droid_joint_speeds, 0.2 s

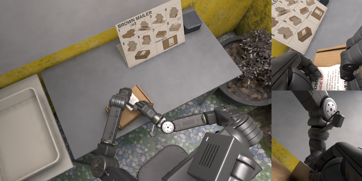R joints 13 28 -66 105 104 53 -81, 471 -18 895, 82 18 -55, 54 12 84, 0, tips 12 36 104, 18 45 105, 3 44 105, -11 39 101, -23 41 92. L joints 47 18 -61 82 50 -59 2, 542 -20 869, -6 -1 -100, -64 77 3, 28, tips 13 -19 104, 17 -60 106, 3 -59 105, -11 -61 102, -23 -62 92. Torso joints 779. Base. Camera 196 193 2050, 28 -22 -93, -61 -79 0

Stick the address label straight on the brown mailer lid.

[0.00, 0.00, 0.00, -0.01, 0.00, 0.00, 0.00, 1.00, 0.000, 0.000, 0.000, 0.000, 0.000, 0.000, 0.000, 0.000, 0.000, 0.000, 0.000, 0.000, 0.000, 0.000, 0.000, -0.01, -0.01, 0.00, -0.03, 0.00, 0.02, -0.01, 0.65, 0.000, 0.000, 0.000, 0.000, 0.000, 0.000, 0.000, 0.000, 0.000, 0.000, 0.000, 0.000, 0.000, 0.000, 0.000, 0.000, 0.000, 0.000, 0.00]
